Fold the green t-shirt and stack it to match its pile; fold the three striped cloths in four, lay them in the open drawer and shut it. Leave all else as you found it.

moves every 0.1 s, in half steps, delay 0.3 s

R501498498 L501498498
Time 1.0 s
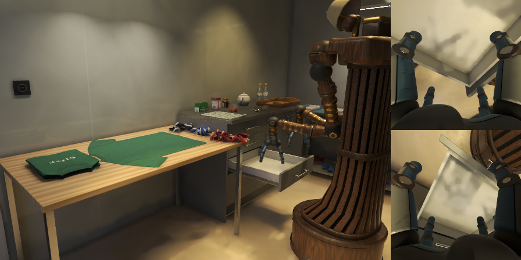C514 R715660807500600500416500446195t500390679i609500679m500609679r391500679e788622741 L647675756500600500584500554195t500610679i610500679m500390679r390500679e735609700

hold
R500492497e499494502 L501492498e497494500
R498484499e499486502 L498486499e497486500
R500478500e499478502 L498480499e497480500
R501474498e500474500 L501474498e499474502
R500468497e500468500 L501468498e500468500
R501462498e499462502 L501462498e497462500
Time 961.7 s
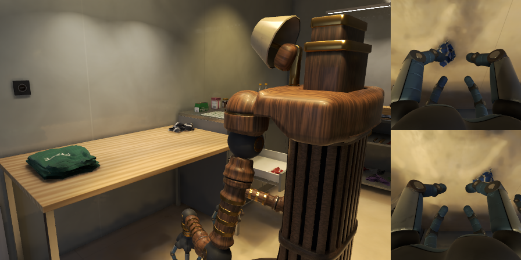C514 R545742626493600506400493498070t500455679i545500679m500545679r455500679e641679571 L488765577495600505501505400075t500548679i548500679m500452679r452500679e521677475

R521494532505500503500 L513544551504498508500t500501500m500499500
R518494530504500505500 L511542547503498507500r499500500
R512496518 L506524529
R505498506502500501500 L503506510
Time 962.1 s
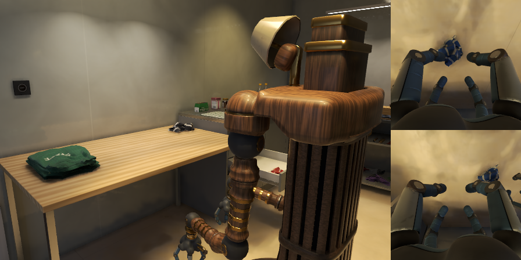C514 R550740635489599510401490498070t500455679i545500679m500545679r455500679e645679571 L492776589492599508501508400078t500549679i549500679m500451679r451500679e540680491

hold
R500498497 L500500500502500501500
hold
hold
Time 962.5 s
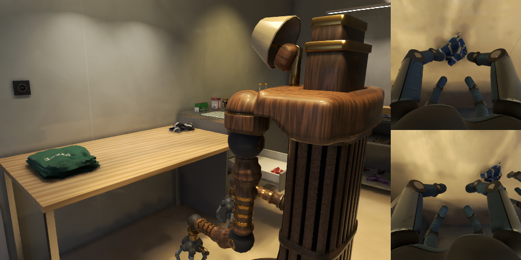C514 R553740638487599512401487498070t500455679i545500679m500545679r455500679e646679571 L493781595490599508501509400079t500550679i550500679m500451679r450500679e548678502

hold
R498498499 L498498499
hold
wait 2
R500498497
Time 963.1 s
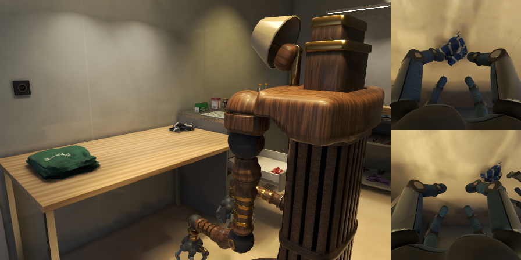C514 R552739638487598512401488498070t500455679i545500679m500545679r455500679e646679571 L493781595490599509501509400079t500550679i550500679m500451679r450500679e547678502

R501498496 L501500496 B501499500
R502500494 L502500494 B502499500
R503500492 L503498492 B504498500
R504498488 L504498488 B505497500
R505498486 L503500485 B506497500
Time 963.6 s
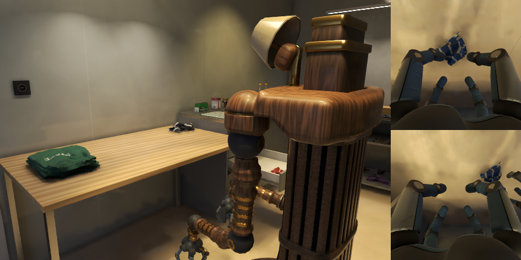C514 R552739638487598512401488498070t500455679i545500679m500545679r455500679e647679571 L492781595490599509501509400079t500550679i550500679m500451679r450500679e547678502

R506498485 L505498486 B507497500
R506498482 L504498483 B508496500
R505500479 L505500479 B508495501
R508500479 L508500479 B509495501
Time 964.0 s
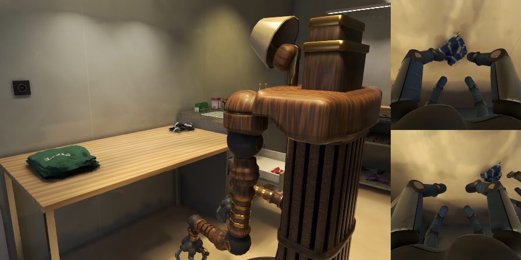C514 R552739638487598512401488498070t500455679i545500679m500545679r455500679e648678573 L493781595489599509501509400079t500550679i550500679m500451679r450500679e544679499

R509498477 L507498476 B511494500
R509498474 L509500474 B512494500
R507500473 L507500473 B512493500
R508500471 L508498471 B512493500
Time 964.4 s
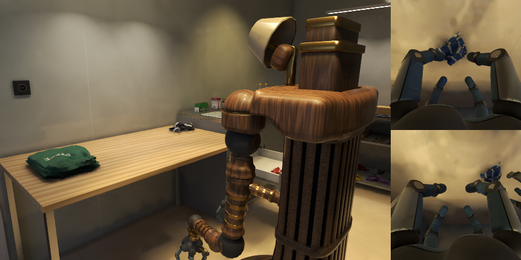C514 R552739638487598512401488498070t500455679i545500679m500545679r455500679e650678576 L492781594489599509502509400079t500550679i550500679m500451679r450500679e536680496

R511498471 L508498471 B513493501
R511498471 L509500470 B514493501
R510500468 L509500470 B514492500
R510500468 L509500470 B514492500
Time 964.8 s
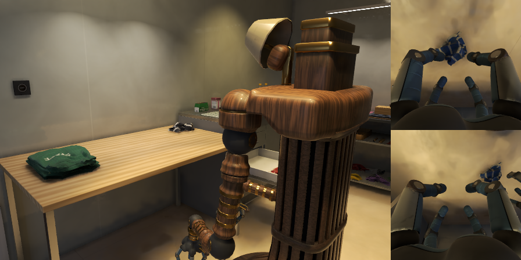C514 R552739638487598512401488498070t500455679i545500679m500545679r455500679e653677581 L493781595489599509502509400079t500550679i550500679m500451679r450500679e526679493

R510500468 L509498470 B514492500
R510500468 L510498468 B514493500
R509498470 L509500470500502500500 B514493501
R510498468 L509500470 B514492501
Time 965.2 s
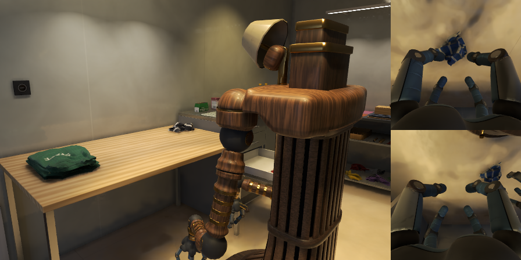C514 R552739638487598512401488497070t500455679i545500679m500545679r455500679e656675586 L493781595489599509502509400079t500550679i550500679m500451679r450500679e518678491

R509500470e520492502 L511500471 B514492500
R509500470 L511498471 B514492500
R511500471 L509500470 B514493501
R510498473 L508500471 B513493501
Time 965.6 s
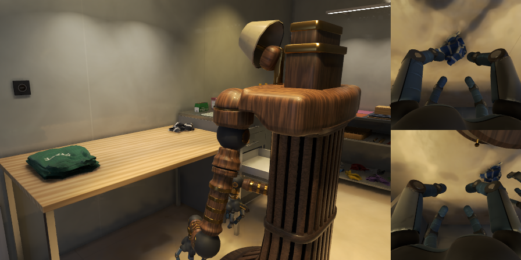C514 R552739637487598512401488497070t500455679i545500679m500545679r455500679e658674592 L493781594489599509501509400079t500550679i550500679m500451679r450500679e511676491

R509498474500502500500 L509498474e482490477 B512494500
R510500475 L507498476 B511494500
R509500474 L509500477 B511494500
R506498477 L506500477 B510494500
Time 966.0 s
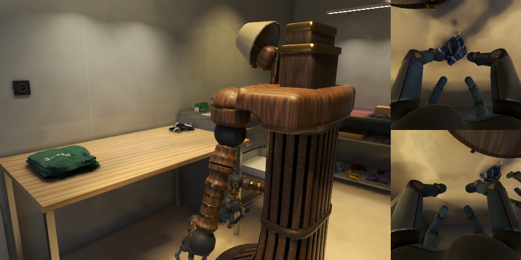C514 R552739638487598512401488497070t500455679i545500679m500545679r455500679e660672599 L492781594489599509501509400079t500550679i550500679m500451679r450500679e507674491

R507498480 L507498480 B509495500
R507500483 L506498485 B508496501
R506500485 L506500485 B507496501
R505500486 L503500485 B506496500
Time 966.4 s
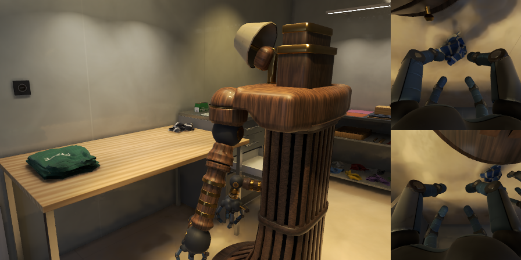C514 R552739638487598512401488498070t500455679i545500679m500545679r455500679e662671604 L492781594489599509501509400079t500550679i550500679m500451679r450500679e502672492

R504500488 L503498490 B505497500
R503498492 L503498492 B504498500
R502498494 L502500494 B503499500
L502500497
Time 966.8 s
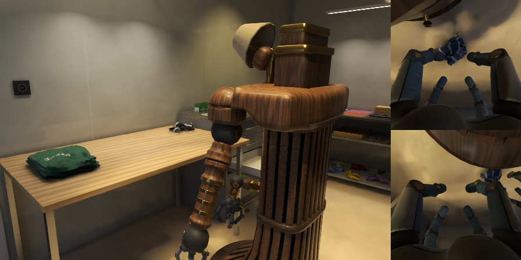C514 R552739638488598512401488498070t500455679i545500679m500545679r455500679e663670607 L492781594489599509501509400079t500550679i550500679m500451679r450500679e500671492

R501500498
hold
hold
L491520513500506500500t500499500i499500500r501500500
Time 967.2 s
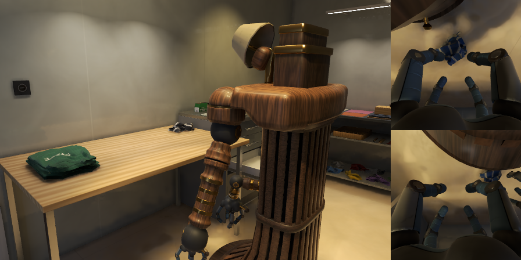C514 R552739638487598512401488498070t500455679i545500679m500545679r455500679e663669608 L493781595489599509501509400079t500550679i550500679m500451679r450500679e500670493

L481540526500512500500t500498500i498500500m500501500r502500500
L480544532500514500500t500497499i495500499m500505499r505500499
L478542531500514500500t500499500i498500500m500502500r502500500
L476542530500514500500t500497500i495500499m500506499r505500499
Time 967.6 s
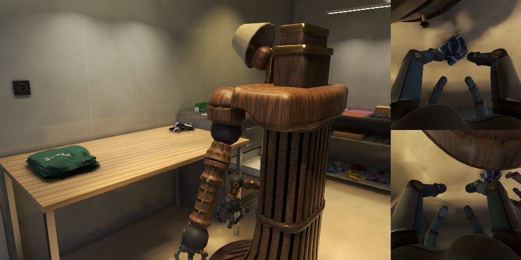C514 R552739638488598512401488498070t500455679i545500679m500545679r455500679e663669608 L491784596490599509498509400079t500549679i550500679m500451679r450500679e500671494

L475544531500514500500t500499501i500500501m500500501r500500501e537518551
L477544533500514500500t500498499i497500499m500503499r503500499e545520554
L478542531500512500500t500501500i501500500m500499500r499500500e549518559
L476542530502512501500t500499500e559516569
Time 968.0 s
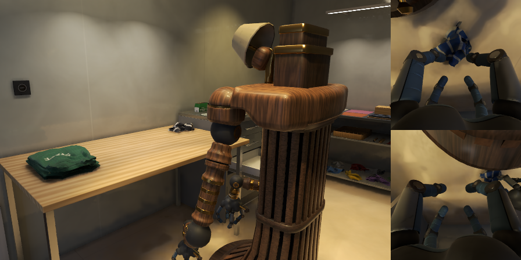C514 R552739638488598512401488498070t500455679i545500679m500545679r455500679e663669608 L486795603492599509487508401072t500547678i546500678m500455678r454500678e503674505

L478542528502512501500t500500501i501500501r499500501e567512579
L486536520e557508568
L493530510500502503500
L492526504
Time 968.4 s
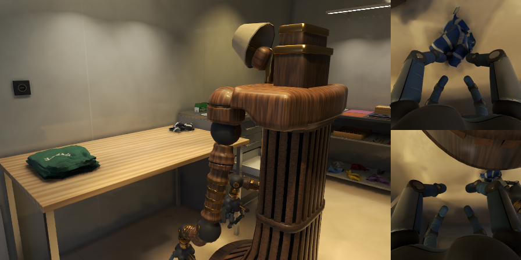C514 R552739638488598512401488498070t500455679i545500679m500545679r455500679e663669608 L481805610494599510477509403071t500546679i546500678m500455678r455500678e515678519

L495526504
L496526502
L498526503
L495526504
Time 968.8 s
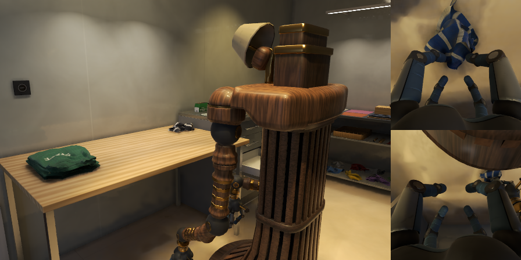C514 R552739638487598512401488498070t500455679i545500679m500545679r455500679e663669608 L479812612495599511475509404071t500546679i546500679m500455678r454500679e525679533

L497524505
hold
L499502502
hold
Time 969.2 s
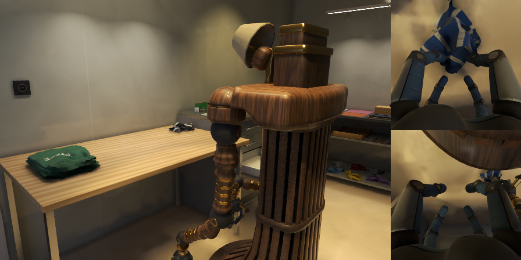C514 R552739638487598512401488498070t500455679i545500679m500545679r455500679e663669608 L478818613494599511475509404071t500546679i546500679m500455678r454500679e531678545

hold
hold
hold
L501510496
L501520496
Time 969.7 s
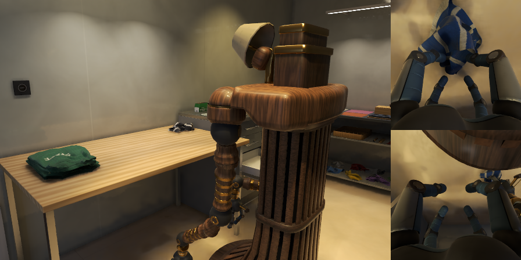C514 R552739638487598512401488498070t500455679i545500679m500545679r455500679e663669608 L478819614494599511475509404071t500546679i546500679m500455678r454500679e531677549

L502522497
L501522498
L501522496
L501520498
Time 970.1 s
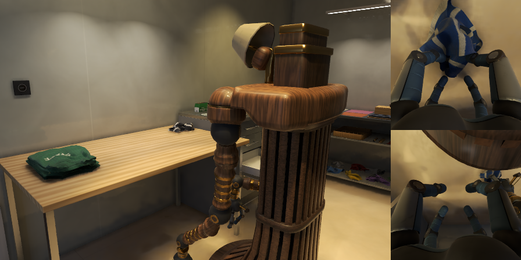C514 R552739638487598512401488498070t500455679i545500679m500545679r455500679e663669608 L478822613494599511475509404071t500546679i546500679m500455678r454500679e530677552

hold
L500502500
Li500499500
hold
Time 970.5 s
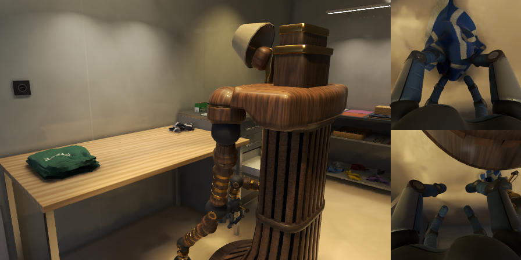C514 R552739638487598512401488498070t500455679i545500679m500545679r455500679e663669608 L478827613494599511475509404070t500545679i546501679m500455678r454500679e526675558

Lt500502501
Lt500496501i495500500m500504501r505500500
Lt500490500i489500500m500509500r511500500
Lt500490500i489500500m500511500r511500500
Lt500488496i483500494m500516494r516500494
Lt500477489i467500483m500532484r532500483
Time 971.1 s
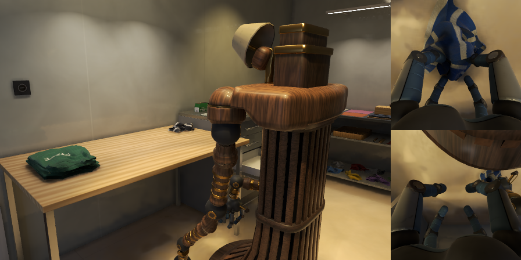C514 R552739638487598512401488498070t500455679i545500679m500545679r455500679e663669608 L478827612494599510475508404069t500544679i545500679m500455679r455500679e526675559

Lt500473486i462500478m500537479r537500478
Lt500483492i476500487m500523488r523500488
Lt500496499i492499498m500508498r506499499
Lt500498500i494499499m500506499r504498500
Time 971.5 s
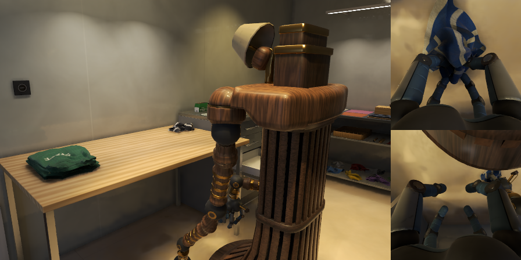C514 R552739638487598512401488498070t500455679i545500679m500545679r455500679e663669608 L478827612494599510475508404034t500528675i526500674m500474673r475500673e526675559

Lt500488494i481499489m500519489r517498490
Lt500484491i476499484m500524484r522498485
Lt500484490i476499483m500524483r523498484
Lt500484490i475499483m500525483
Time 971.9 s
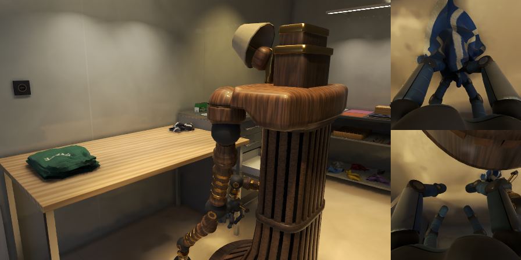C514 R552739638487598512401488498070t500455679i545500679m500545679r455500679e663669608 L478827612494599511475509404012t500517671i514501670m500485670r487502669e526675559

Lt500483490r522497485
hold
Lt500483489i474500482m500526482r522497484
Lt500482488i473500481m500527481r523497483
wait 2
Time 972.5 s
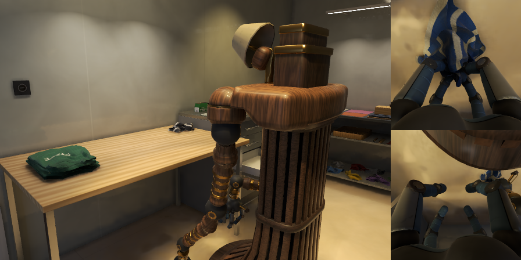C514 R552739638487598512401488498070t500455679i545500679m500545679r455500679e663669608 L478827612494599510475509404009t500514673i513500671m500486671r490504670e526675559

Li472500480m500528480
hold
Lr524497482
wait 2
L502492497500500500500
L505482496
L503476495t500481487
L502474497
L502476497e512510462
L504476498e508508461
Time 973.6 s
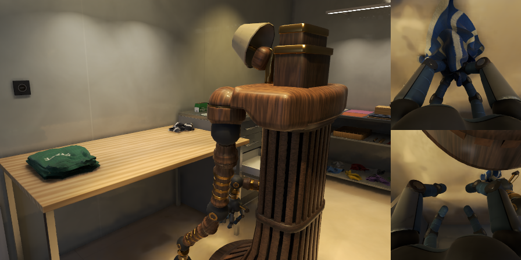C514 R552740638487598512401488498070t500455679i545500679m500545679r455500679e663669608 L479825612494599510475508403009t500515673i513500671m500486671r491504670e528676555

L503476495t500481487i471500479m500528479
L502476497
L500476497
L502474497
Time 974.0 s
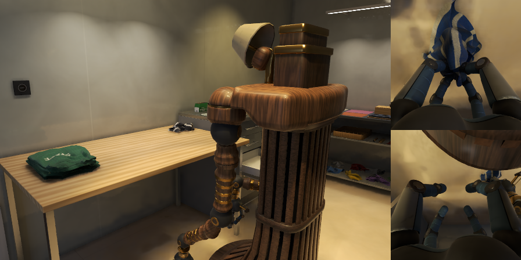C514 R552739638487598512401488498070t500455679i545500679m500545679r455500679e663669608 L480820611494599510475508403008t500514673i513500672m500486671r491504670e531678546

L505464493m500529479r525496481e444502426
L507454490503498500500e436496418
L510448485e441492421
L510444485501498498500t500480487e449490430
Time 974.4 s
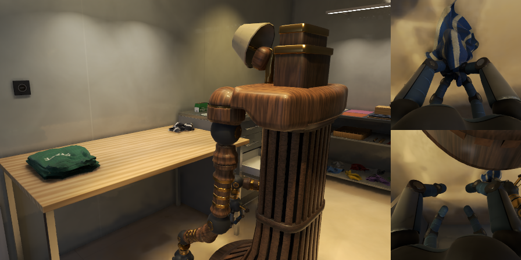C514 R552739638487598512401488498070t500455679i545500679m500545679r455500679e663669608 L480815611493599510475508403008t500514673i513500672m500486671r490504670e526679534

L510440485501498498500t500480486e459488437
L510438485503498500500e467486442
L510440485503498500500t500480486i470500478m500530478e473486449
L512440484501496498500e476486454
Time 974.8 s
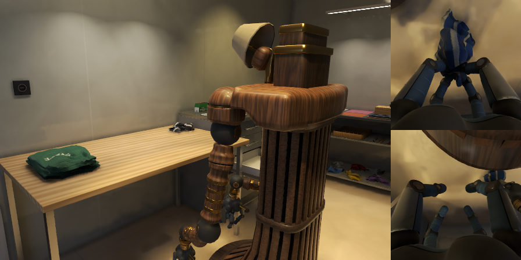C514 R552739638487598512401488498070t500455679i545500679m500545679r455500679e663669608 L482805609492599511476509403008t500514673i513500672m500486672r491504670e513678516

L509438484
L508438486502498501500r526496480
L508440486502498501500
L508438486500496500500
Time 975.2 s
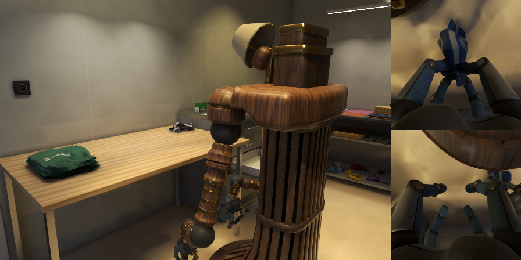C514 R552739638487598512401488498070t500455679i545500679m500545679r455500679e663669608 L485789605492599512479510403008t500514674i513500672m500486672r490504671e506675504

L509438487500496500500e487488466
L509438484502498501500e484486467
L509438487502498501500e489486467
L509438487e492488473
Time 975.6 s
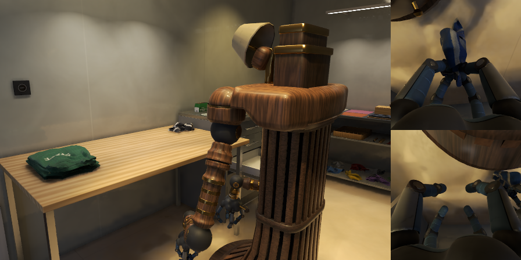C514 R552739638487598512401488498070t500455679i545500679m500545679r455500679e663669608 L486777602491599513480511403008t500514674i513500672m500486672r491504671e503672495

L506454487500498500500e495492479
hold
L500496500
hold
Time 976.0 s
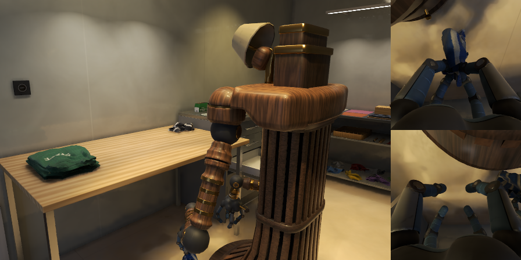C514 R552739638487598512401488498070t500455679i545500679m500545679r455500679e663669608 L489763599490598514482512402008t500514674i513500672m500486672r491504671e500669488

hold
hold
hold
hold
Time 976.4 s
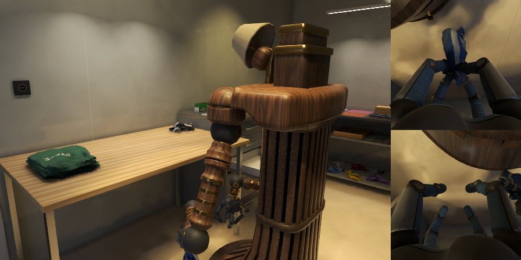C514 R552739638488598512401488498070t500455679i545500679m500545679r455500679e663669608 L489759598490598514483512402008t500514674i513500672m500486672r491504671e500668487

hold
hold
hold
hold
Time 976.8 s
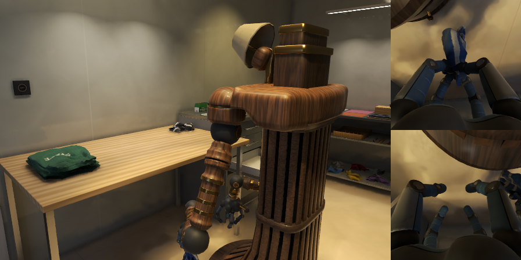C514 R552739638487598512401488498070t500455679i545500679m500545679r455500679e663669608 L489759598490599514483512402008t500514674i513500672m500486672r491504671e500668487

hold
hold
hold
hold
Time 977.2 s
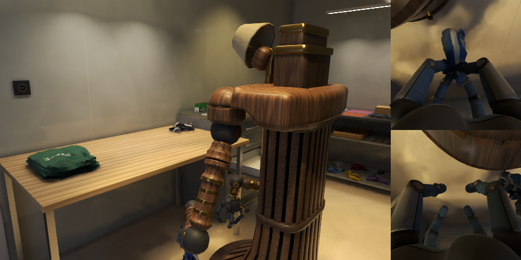C514 R552739638488598512401488498070t500455679i545500679m500545679r455500679e663669608 L489759598490599514483512402008t500514674i513500672m500486672r491504671e500668487

hold
hold
hold
hold
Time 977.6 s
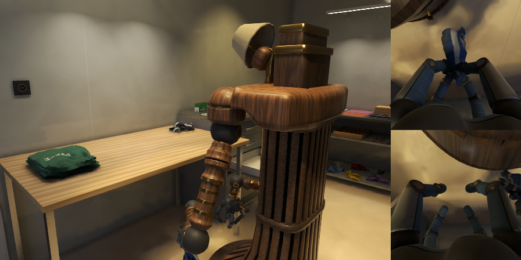C514 R552739638488598512401488498070t500455679i545500679m500545679r455500679e663669608 L489759598490599514483512402008t500514674i513500672m500486672r491504671e500668487

hold
hold
hold
hold
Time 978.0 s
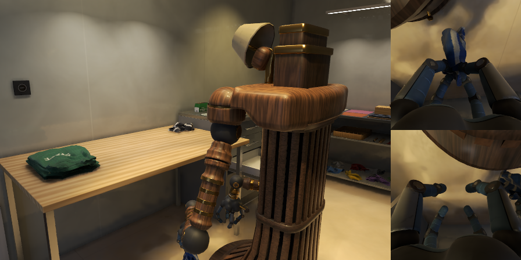C514 R552739638488598512401488498070t500455679i545500679m500545679r455500679e663669608 L489759598490599514483512402008t500514674i513500672m500486672r491504671e500668487

hold
hold
hold
hold
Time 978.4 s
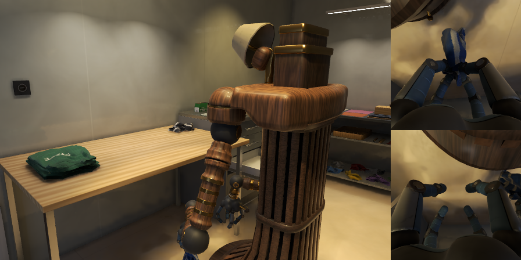C514 R552739638488598512401488498070t500455679i545500679m500545679r455500679e663669608 L489759598490599514483512402008t500514674i513500672m500486672r491504671e500668487

hold
hold
R503496492504492508500 L503474495503500502500
R506492487510484514500 L505450489507500505500
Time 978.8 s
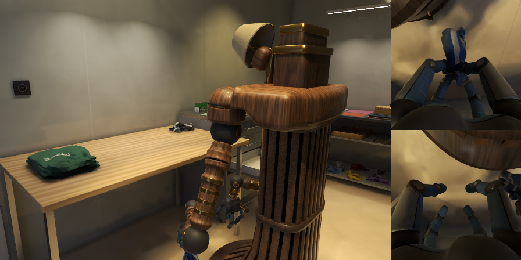C514 R552739638488598512401488498070t500455679i545500679m500545679r455500679e663669608 L489759598490599514483512402008t500514674i513500672m500486672r491504671e500668487

R508490486510482517500 L506442487508500506500
R505492486510482517500 L505444489508500506500
R505494486510482517500 L507446490507500505500e489482470
R508492486510482517500 L506446487507500505500e488480472
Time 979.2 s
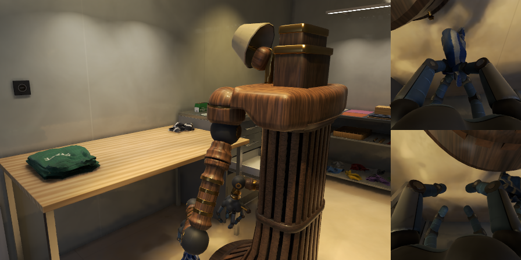C514 R552739636482597515402483491070t500455679i545500679m500545679r455500679e668667608 L490754597488598516483514403008t500514674i513500672m500486672r491504671e500667483

R508492486510482517500 L508444489507500505500e494482471
R506492487510482517500 L505444489507500505500e495484472
R506492487510482517500 L505444489508500506500e495484472
R506494487510480517500 L506446487508500506500e495482472
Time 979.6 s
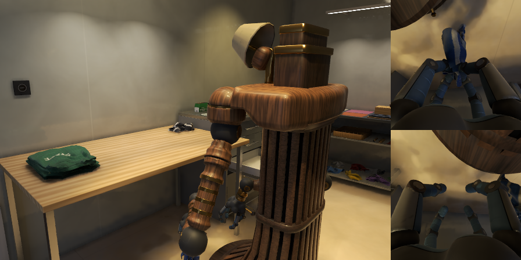C514 R553737634468593518407472476070t500455679i545500679m500545679r455500679e679660610 L491741595484596522482519404008t500514674i513500672m500486672r491504671e498663476

R506494487508480516500 L506446487507500505500e496484475
R505494489508484516500 L506448492507500505500e498486479
R503496492506490509500 L503468495
hold
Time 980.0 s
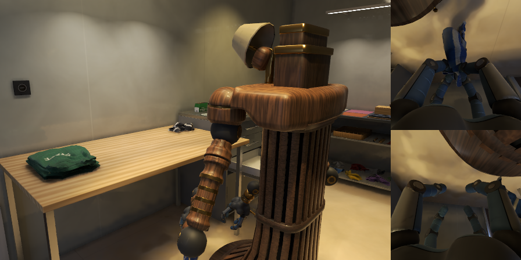C514 R554735631454586519416464460070t500455679i545500679m500545679r455500679e688653613 L492729592480594528481524405008t500514674i513500672m500486672r491504671e497659470

hold
hold
hold
hold
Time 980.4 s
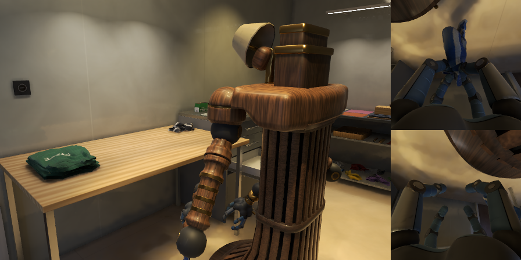C514 R554734629446582519422460452070t500455679i545500679m500545679r455500679e692649615 L493722591478593530481526405008t500514674i513500672m500486672r491504671e496657467

R502500501
hold
hold
R500500500
hold
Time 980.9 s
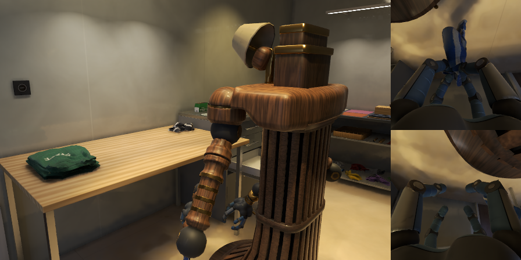C514 R554734629446582519422460452070t500455679i545500679m500545679r455500679e692649615 L493722591478593530481526405008t500514674i513500672m500486672r491504671e496657467

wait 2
R500496500 L500496500
R500492500e501490498 L500490500e500490500
R500484500e501482498 L501484498e500482500
R500478500e500476500 L501478498e498476499
R500474500e502472501 L500472500e500472500
R500466500e502464501 L500466500e500466500
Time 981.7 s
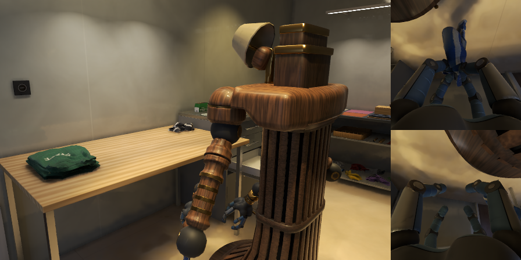C514 R554734629446582519422460452070t500455679i545500679m500545679r455500679e692649615 L493721591478593530481526405008t500514674i513500672m500486672r491504671e496656467

R500460500e503460500 L500462500e500460500
R503456500e503456500 L500456500e500458500
R501452498e503456500 L502450501e500458500
R500448500e503456500 L503446500e500458500
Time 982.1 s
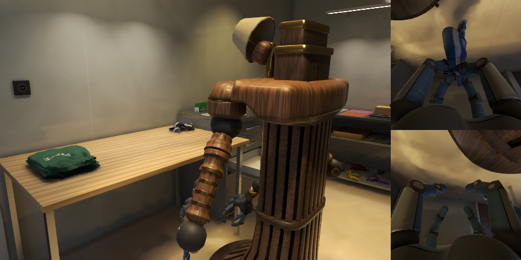C514 R554727630446582519422460452070t500455679i545500679m500545679r455500679e692642615 L493715591478593530481526405008t500514674i513500672m500486672r491504671e496650467

R500452500e503456500 L501452498e501458498
R500456500e502458501 L500456500e501458498
R500458500e502458501 L500458500e500460500
R500458500e500458500 L500458500e500460500
